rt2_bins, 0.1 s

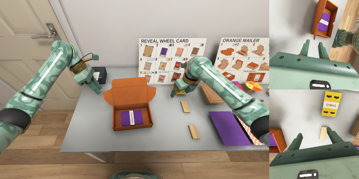R 525 -253 100, 9 3 -100, 35 -94 1, 84. L 495 179 170, -21 -46 -87, -95 -11 29, 30. Base. Head 0 51. Camera 152 0 593, 63 0 -78, 0 -100 0

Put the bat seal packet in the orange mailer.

0 142 120 124 130 125 113 60 128 128 128 128 128 128 185 128 128 128 128 128
